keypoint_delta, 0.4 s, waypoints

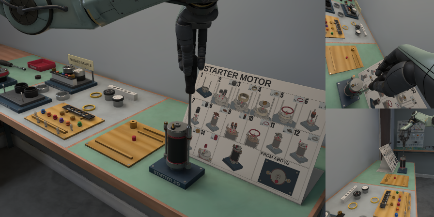R 54 250 767, 0 100 0, 0 0 100, 18, tips 18 45 149, 27 79 150, 5 87 150, -16 63 143. Base. Camera 580, 0 42 91, 100 1 0

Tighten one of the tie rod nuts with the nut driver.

R500500500500500518500500481t502513496i500496500m500493499r500499500 B500500500
